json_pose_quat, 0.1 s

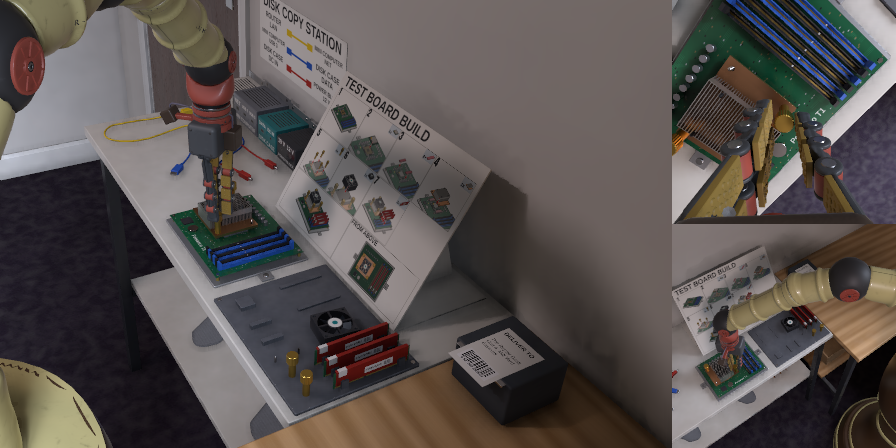R 583 504 78, 0 0 -100, -80 -60 0, 19. Camera 42 -562 830, 51 67 -55, 81 -58 4
{"arm": {"position": [0.583, 0.504, 0.078], "rotation": [0.001, 0.896, -0.445, 0.002], "gripper": 0.019}}

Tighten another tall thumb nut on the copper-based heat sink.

{"arm": {"rotation": [0.000, 0.909, -0.417, -0.002], "gripper": 0.000}}
